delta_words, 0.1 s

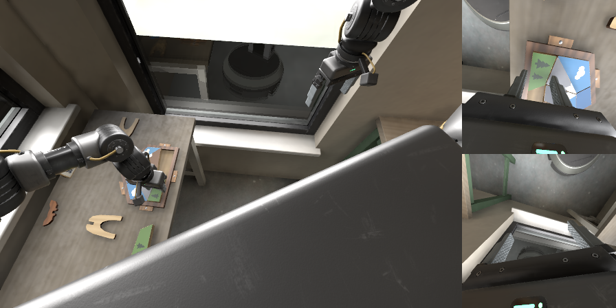R 274 451 428, 0 100 0, -92 0 -40, 110. L -270 730 250, 0 100 0, -99 0 16, 47. Base. Camera 778, 0 88 47, 100 0 0

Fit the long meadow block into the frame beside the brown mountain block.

R right 0 L left 2 up 10 near 14 open 18 B500500500
